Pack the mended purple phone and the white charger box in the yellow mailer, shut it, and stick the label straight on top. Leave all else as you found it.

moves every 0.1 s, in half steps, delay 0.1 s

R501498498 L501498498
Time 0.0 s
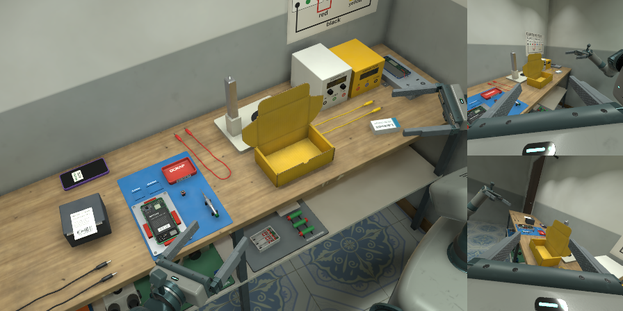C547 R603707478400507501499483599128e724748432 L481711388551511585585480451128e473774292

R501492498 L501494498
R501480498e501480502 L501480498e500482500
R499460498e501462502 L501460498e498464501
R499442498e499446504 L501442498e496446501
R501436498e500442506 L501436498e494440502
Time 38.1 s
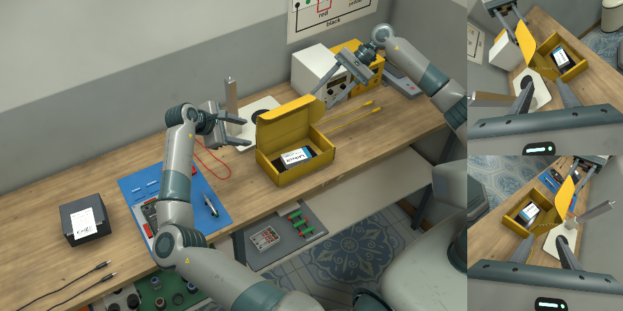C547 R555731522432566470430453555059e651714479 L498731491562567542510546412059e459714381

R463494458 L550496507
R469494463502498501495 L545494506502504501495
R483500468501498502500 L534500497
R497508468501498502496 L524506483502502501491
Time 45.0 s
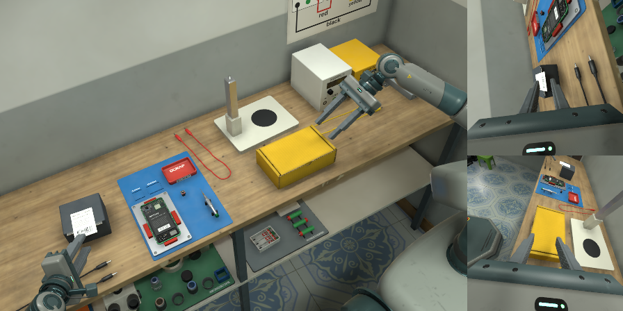C547 R558737499431566469450489586057e670720473 L385746406497543590518589458029e440723278

R554490597477500494500
R539492566484500494500
R522496535
hold
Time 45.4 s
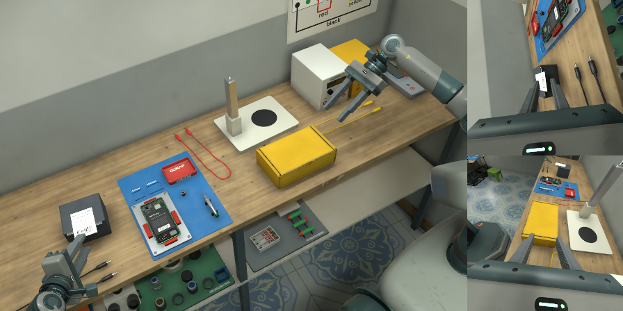C547 R565736511433564462450500587057e665717475 L385746406497543590518589458029e440723278

hold
R502498499502500499500
hold
hold
hold
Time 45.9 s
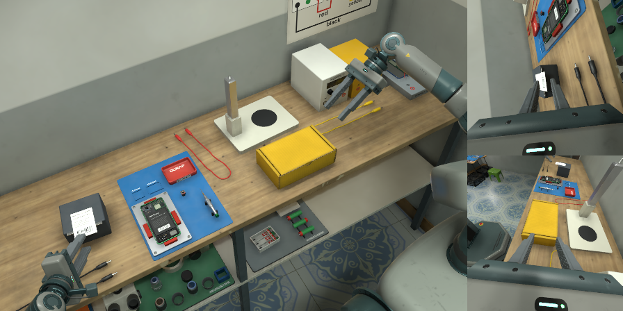C547 R566736512434564462450500587057e664717476 L385746406497543590518589458029e440723278

hold
R502500501 L504496501
hold
hold
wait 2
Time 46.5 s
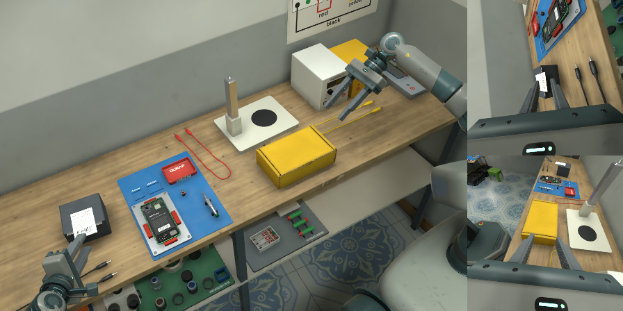C547 R566736512434564462450500587057e664717476 L385746407497543590517589458029e440723278

L500508515509500504500
L496516530517500508500
L492522544524500510500
L486512546526498511500
L485502542519498509500
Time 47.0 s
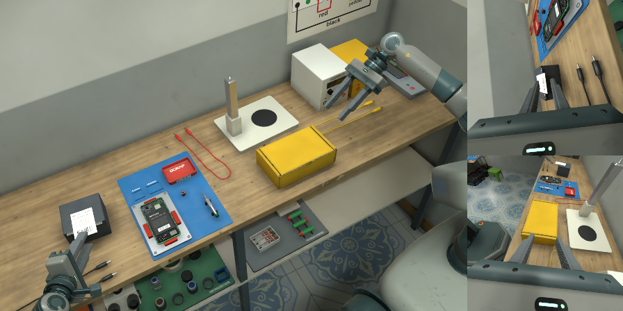C547 R566736512434564462450500587057e664717476 L384748410496536593515592465029e441729282

L487492535512500505500
L492490523505500503500
hold
L501496502
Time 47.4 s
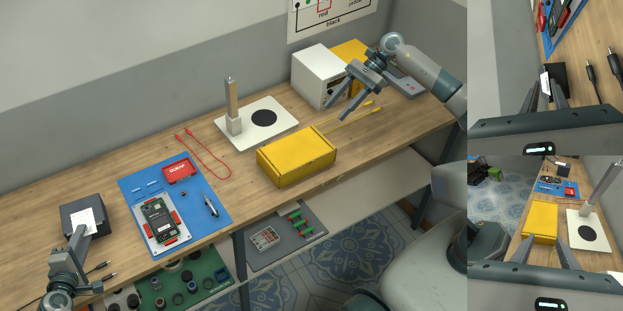C547 R566736512434564462450500587057e664717476 L382748417495528596511596473029e443736289

L501498498500500500470
hold
hold
hold
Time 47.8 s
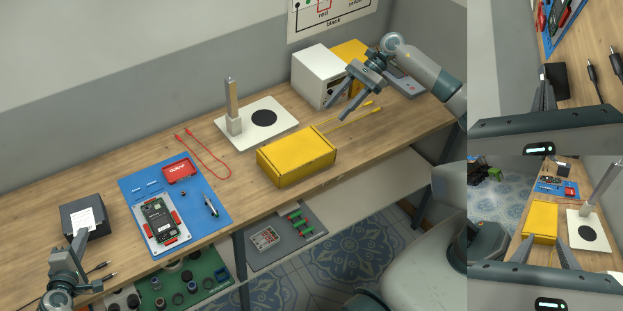C547 R566736512434564462450500587057e664717476 L381748417494528596511596473000e443736289

hold
hold
hold
hold
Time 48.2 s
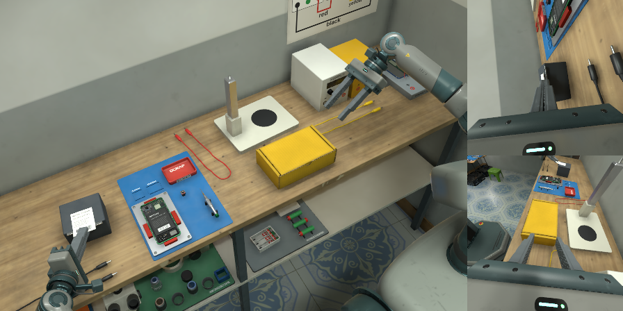C547 R566736512434564462450500587057e664717476 L382748417494528596511596473000e443736289

hold
hold
L502484501491502496500
L501466504481502493500
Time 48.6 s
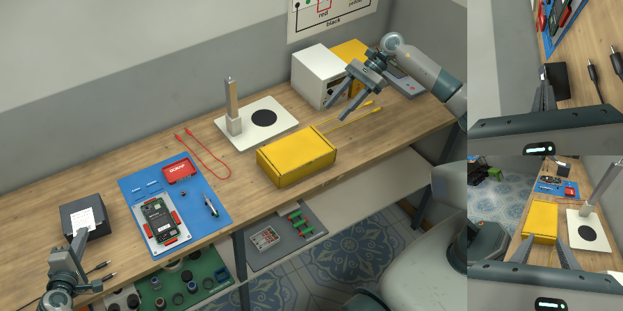C547 R566736512434564462450500587057e664717476 L382748417494528596511596473000e443736289

L498442509472504489500
L497428511465502487500
L495414512463500486500
L502410514465500487500
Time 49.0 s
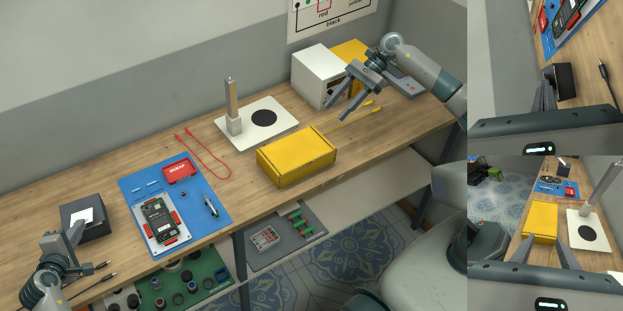C547 R566736512434564462450500587057e664717476 L381740419498543590516589458000e437726292

L536426523476498490500
L577450537486498496500
L611472546493496498500
R503498497 L624478550
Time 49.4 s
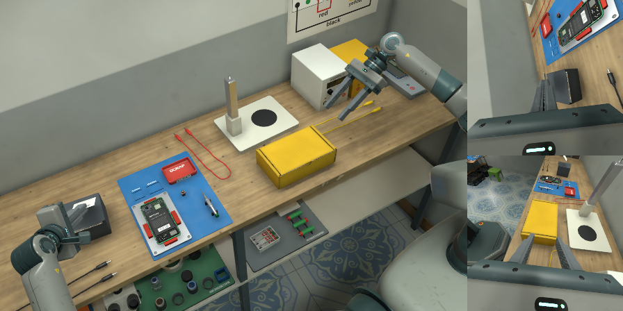C547 R566736512434564462450500587057e664717476 L388729424500555584522582447000e433715298

L627486554
L629490553499498498500
L628494555
L629498553499498498500
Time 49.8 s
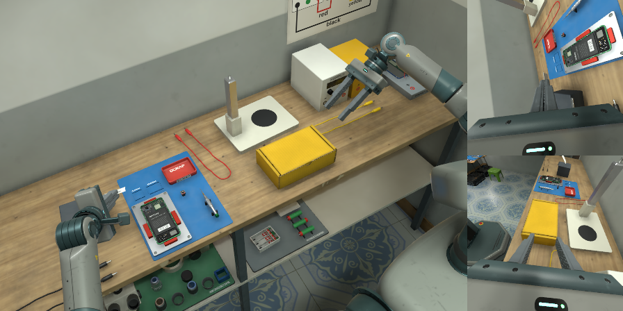C547 R566736512434564462450500587057e664717476 L408727433498556583523581446000e433715298

L627500554499498498500
L627500554498498499500
L627500554
L627500554498498499500
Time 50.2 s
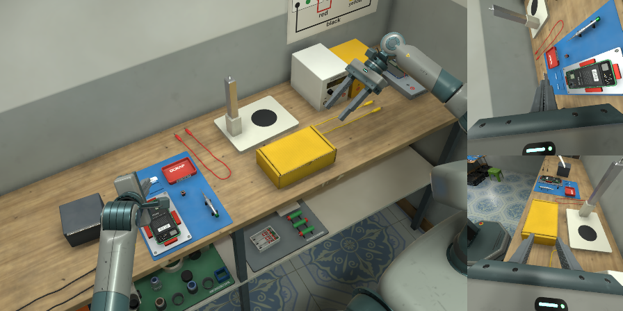C547 R566736512434564462450500587057e664717476 L429727442497557582524580446000e433718305

L627502552
L627500552499498498500
L627500552499498498500
L627500552
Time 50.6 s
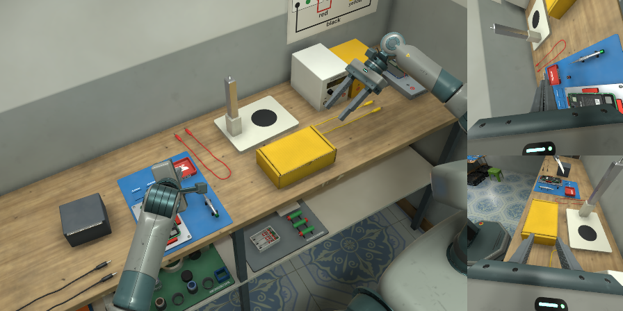C547 R566736512434564462450500587057e664717476 L450728451497557582526580445000e435723318

L627500554498496501500
L627500554498496501500
L627500554
L627502552498498499500
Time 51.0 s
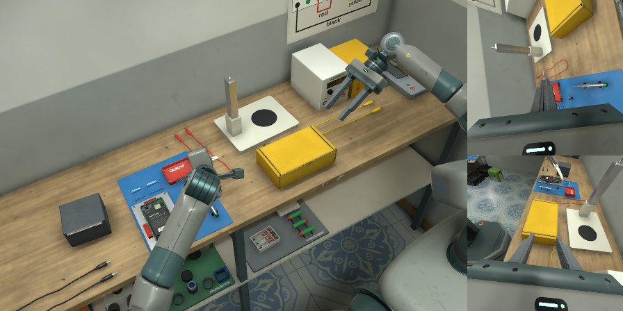C547 R566736512434564462450500587057e664717476 L471728460495558581527579445000e439728336

L627500552498498499500
L626502550498496499500
L626504550
L624506550500496500500e581518612
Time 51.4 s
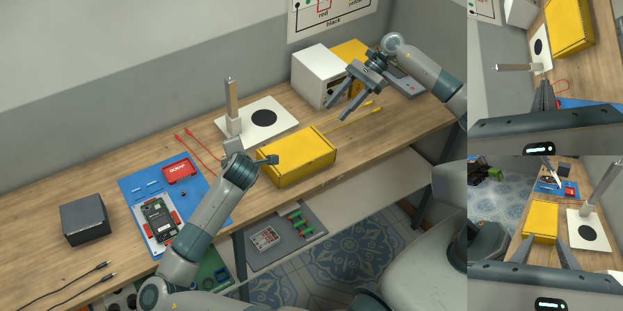C547 R566736512434564462450500587057e665717476 L492729469494559580528578444000e448731356

L625510552
L625510552499496498500
L624512550
L624512550498498499500
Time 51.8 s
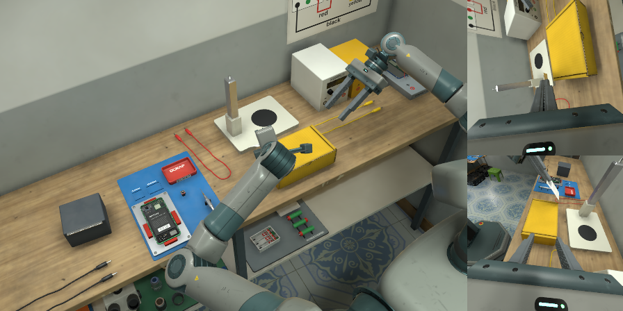C547 R566736512434564462450500587057e665717476 L513731478493560580530578444000e462733374

L624512550498498499500
L619512547e583476581
L586508532500498500500e553472556
hold
